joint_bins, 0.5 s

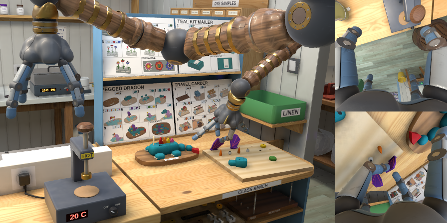R joints 68 87 -132 123 32 -66 113, 561 -422 957, 36 -25 -90, 74 -50 44, 18, tips 0 -18 179, 137 0 165, 0 19 179, -144 0 160. L joints -24 76 70 98 -77 -111 21, 675 449 1257, 0 0 -100, 0 -100 0, 195, tips 0 110 179, 110 0 179, 0 -110 179, -110 0 179. Torso joints 522. Base. Camera -66 1056 1490, 51 -82 -26, -84 -54 4

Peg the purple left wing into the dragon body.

125 119 122 111 120 138 126 8 128 134 128 131 128 125 128 122 128 129 128 129 128 128 128 128 128 128 128 255 128 128 128 128 128 128 128 128 128 128 128 128 128 128 128 128
